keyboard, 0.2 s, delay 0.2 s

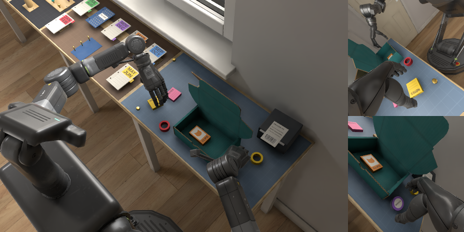R 94 1117 489, 0 100 0, 52 0 86, 81, tips 15 -1 125, 21 95 125, 4 95 125, -13 95 122, -28 96 107. L -191 1120 809, 0 100 0, -49 0 87, 84, tips 15 3 125, 21 -96 126, 4 -96 125, -12 -96 122, -28 -97 106. Base. Camera 2007, -8 84 53, 100 9 0

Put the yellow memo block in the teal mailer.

R> f5 x1 index 0 -1 0 middle 0 -2 0 ring 0 -1 0 L> f5 x1 ring 0 1 0
